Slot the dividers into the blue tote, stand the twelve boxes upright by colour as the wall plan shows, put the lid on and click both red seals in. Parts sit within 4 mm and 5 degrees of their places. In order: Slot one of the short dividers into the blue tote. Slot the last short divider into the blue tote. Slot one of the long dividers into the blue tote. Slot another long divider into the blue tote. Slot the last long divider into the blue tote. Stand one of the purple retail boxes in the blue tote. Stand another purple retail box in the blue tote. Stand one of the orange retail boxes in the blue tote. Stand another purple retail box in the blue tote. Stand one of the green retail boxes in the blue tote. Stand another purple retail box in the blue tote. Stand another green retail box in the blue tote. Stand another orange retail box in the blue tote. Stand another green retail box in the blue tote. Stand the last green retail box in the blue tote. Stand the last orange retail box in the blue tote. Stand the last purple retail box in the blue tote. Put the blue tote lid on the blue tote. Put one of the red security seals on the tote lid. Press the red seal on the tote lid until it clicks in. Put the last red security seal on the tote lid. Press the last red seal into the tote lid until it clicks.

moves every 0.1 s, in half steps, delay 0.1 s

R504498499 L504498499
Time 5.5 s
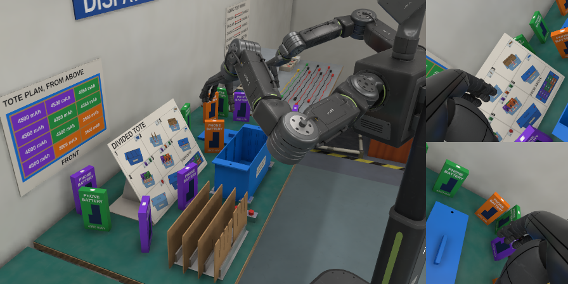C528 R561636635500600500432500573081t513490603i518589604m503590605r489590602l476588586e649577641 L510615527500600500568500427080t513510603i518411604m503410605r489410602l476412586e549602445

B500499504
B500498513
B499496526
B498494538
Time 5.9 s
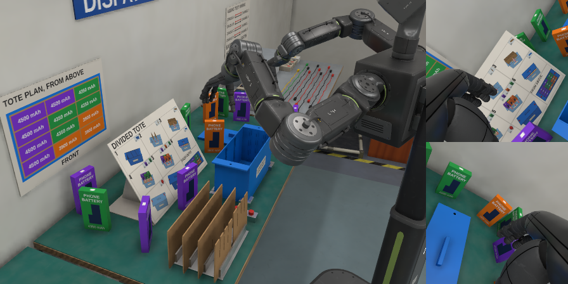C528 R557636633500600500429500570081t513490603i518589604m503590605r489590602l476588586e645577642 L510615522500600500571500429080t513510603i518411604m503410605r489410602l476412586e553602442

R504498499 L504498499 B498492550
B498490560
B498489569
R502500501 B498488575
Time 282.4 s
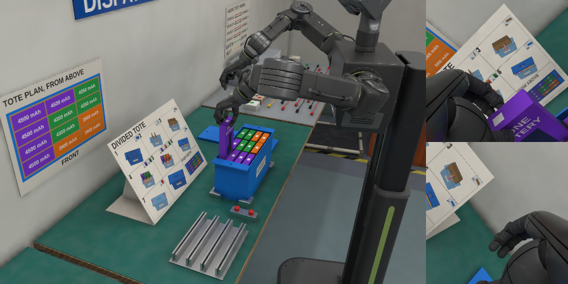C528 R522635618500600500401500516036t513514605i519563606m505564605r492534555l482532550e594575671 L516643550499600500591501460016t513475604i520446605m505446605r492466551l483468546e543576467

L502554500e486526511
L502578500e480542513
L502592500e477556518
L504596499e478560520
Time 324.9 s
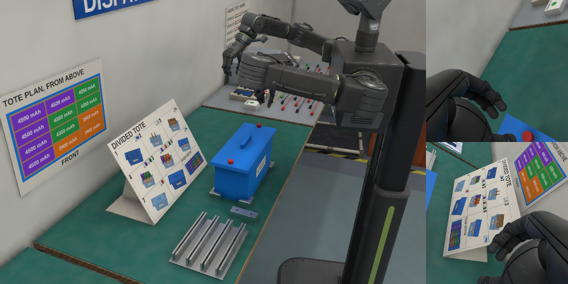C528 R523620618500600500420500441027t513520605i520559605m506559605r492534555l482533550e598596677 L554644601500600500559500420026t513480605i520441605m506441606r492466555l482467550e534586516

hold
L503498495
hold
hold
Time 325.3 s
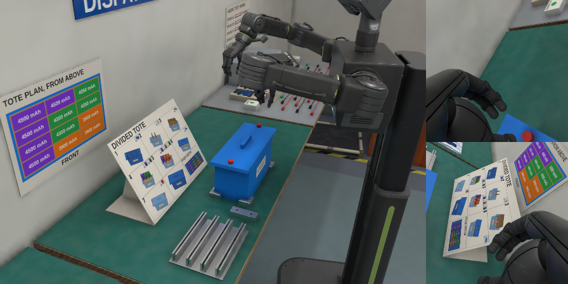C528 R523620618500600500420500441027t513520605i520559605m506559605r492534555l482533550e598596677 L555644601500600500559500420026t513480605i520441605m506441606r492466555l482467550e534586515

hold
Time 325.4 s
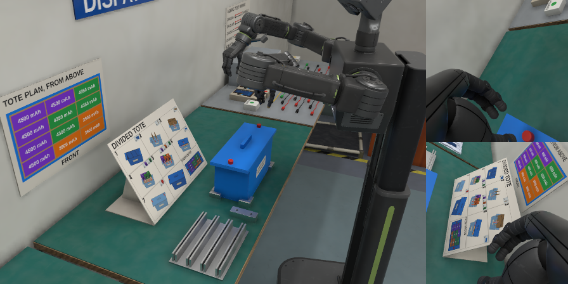C528 R523620618500600500420500441027t513520605i520559605m506559605r492534555l482533550e598596677 L555644601500600500559500420026t513480605i520441605m506441606r492466555l482467550e534586515

L501500498
done
